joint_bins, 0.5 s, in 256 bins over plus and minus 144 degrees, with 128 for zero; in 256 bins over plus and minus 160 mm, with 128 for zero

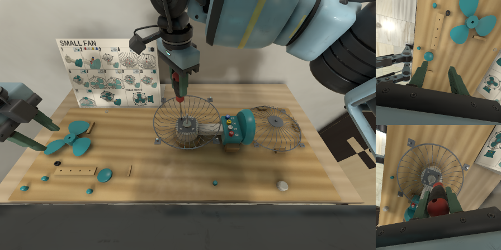R joints 131 6 -86 78 -80 97 127, 518 26 256, 0 1 -100, 81 58 1, 32. L joints 105 77 -57 130 100 -106 -37, 370 353 226, -1 0 -100, 100 -1 -1, 46. Torso joints 364. Base. Head 0 55. Camera 202 0 514, 58 0 -82, 0 -100 0

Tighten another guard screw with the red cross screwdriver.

127 128 130 128 127 130 85 0 128 128 128 128 128 128 128 106 128 128 128 128 128 128
